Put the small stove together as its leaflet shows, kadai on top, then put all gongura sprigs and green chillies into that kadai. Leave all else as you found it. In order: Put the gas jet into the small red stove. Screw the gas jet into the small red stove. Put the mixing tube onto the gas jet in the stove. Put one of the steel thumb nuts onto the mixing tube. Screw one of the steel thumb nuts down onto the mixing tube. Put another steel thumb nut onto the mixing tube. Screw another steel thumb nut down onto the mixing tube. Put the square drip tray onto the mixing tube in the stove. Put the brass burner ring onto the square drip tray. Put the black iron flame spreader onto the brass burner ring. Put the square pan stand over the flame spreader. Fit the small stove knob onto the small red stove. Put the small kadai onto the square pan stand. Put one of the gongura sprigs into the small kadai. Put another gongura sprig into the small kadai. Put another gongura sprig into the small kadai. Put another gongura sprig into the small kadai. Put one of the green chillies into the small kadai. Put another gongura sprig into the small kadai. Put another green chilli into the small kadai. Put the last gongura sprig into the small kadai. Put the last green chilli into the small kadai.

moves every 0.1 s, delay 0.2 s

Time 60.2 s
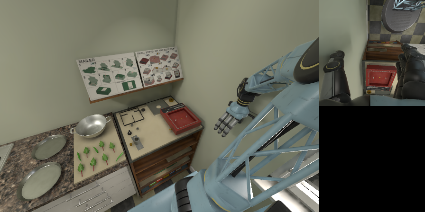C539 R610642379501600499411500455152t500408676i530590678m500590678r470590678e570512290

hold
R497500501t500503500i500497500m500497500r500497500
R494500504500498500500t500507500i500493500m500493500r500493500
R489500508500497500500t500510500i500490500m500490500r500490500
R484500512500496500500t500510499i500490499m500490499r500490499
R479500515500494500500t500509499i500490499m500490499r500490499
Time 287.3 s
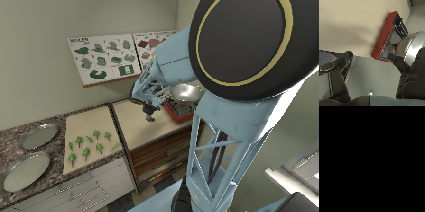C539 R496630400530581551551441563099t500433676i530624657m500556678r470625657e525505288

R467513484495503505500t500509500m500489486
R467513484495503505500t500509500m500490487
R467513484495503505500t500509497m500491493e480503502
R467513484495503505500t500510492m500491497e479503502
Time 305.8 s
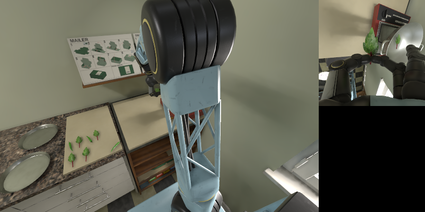C539 R504611427533592521577461550000t500486658i530601674m500506661r470597676e508510306

R562501532502500498500
R557507530
R550515526
R535523520501500499500
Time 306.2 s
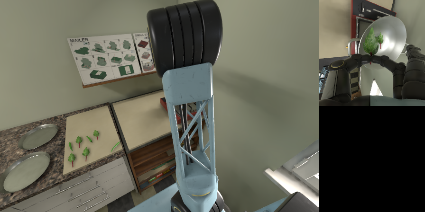C539 R530610440535591522576458549000t500486658i530601674m500506661r470597676e509512315

R522528513
R511531506
R506534503502500499500t500506496i500499500m500491494
R502534501t500502499m500497498
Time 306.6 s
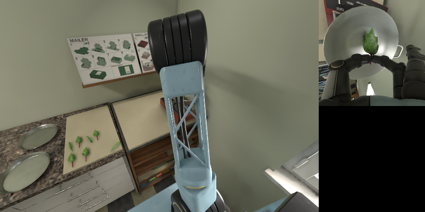C539 R546617448536591522576458549000t500486658i530601674m500506661r470597676e508516325

R499529500t500499500i500501500m500501500
R499517500
Rt500497500i500509495m500505500r500510494
Rt500494500i500515490m500508500r500516491
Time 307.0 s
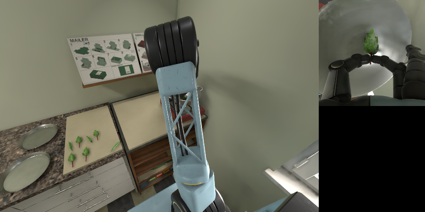C539 R548632450537590523576456548000t500486658i530601674m500507661r470597676e506519331

Rt500492500i500515490m500510500r500516490
Rt500491500i500513490m500510500r500513491
Rt500495499i500509493
Ri500505496r500507495
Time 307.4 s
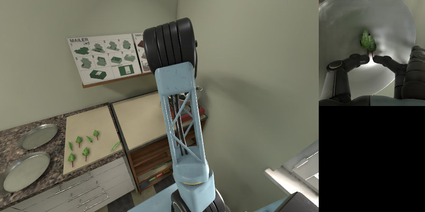C539 R548633450537590524576456548010t500481658i530615665m500514661r470613667e506519332

R500499500t500501500i500504496r500505496
R500488500t500501500i500503497r500505496
R499472499r500505496
R493460495r500504496
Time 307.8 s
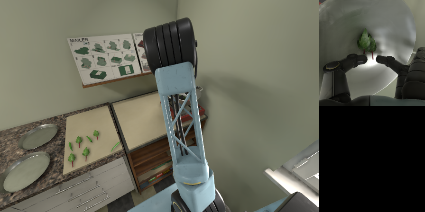C539 R548633450537590524576456548021t500476657i530622659m500521661r470619662e506519331

R485456490499500501500r500503497
R469466481498500502500
R454480470498500502500
R443492463497500503500
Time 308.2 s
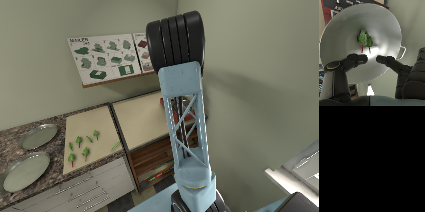C539 R545619448536590524576456548020t500477658i530624657m500521661r470623658e508516324

R440497461497500503500
R440501462497500503500
R439503461497500503500
R439506460497500504500
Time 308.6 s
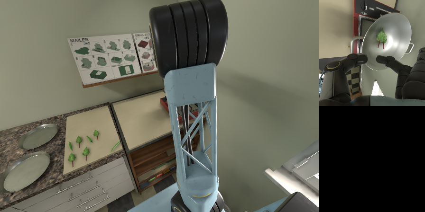C539 R524613434533592522578461549020t500477658i530624657m500521661r470624657e510511310

R440508461496499504500
R440511462496499503500
R439514461497500503500
R440517461497500504500
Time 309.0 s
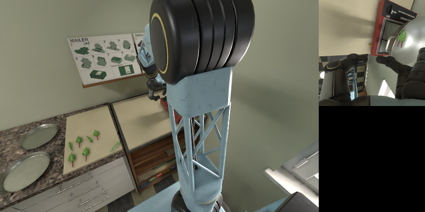C539 R502614420529594520579465551020t500477658i530624657m500521661r470624657e512508301

R442518461497500504500
R442520463497500504500
R442521463497500504500
R443522462497499504500
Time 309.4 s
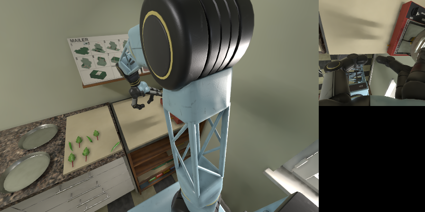C539 R474621402525596516580470552020t500477658i530624657m500521661r470624657e509508298

R443522462497499504500e477504498
R442522462497500504500e474506498
R442521463497500504500
R443521463497499504500
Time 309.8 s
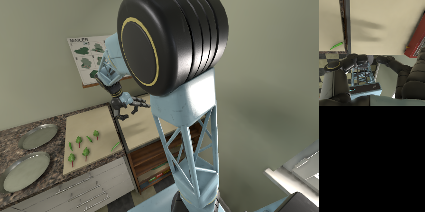C539 R453629388521597514581475554020t500477658i530624657m500521661r470624657e501510297

R443521463497499504500
R442522463497500504500
R443522463497500504500
R443521464498500504500
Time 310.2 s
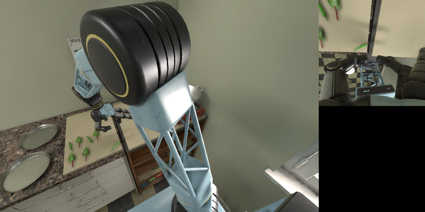C539 R426639370516598510582481555020t500477658i530624657m500521661r470624657e490513297

R443521463498499504500
R443523464498499504500
R445525465498500504500
R449527467498500504500
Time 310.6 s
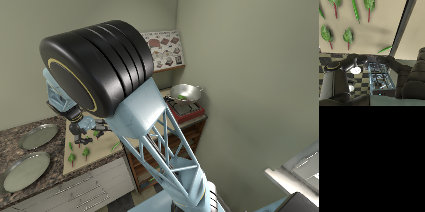C539 R405646356512599507582486555020t500477658i530624657m500521661r470624657e477519296

R453527470498500504500
R460526475
R468522480
R480515488500499502500
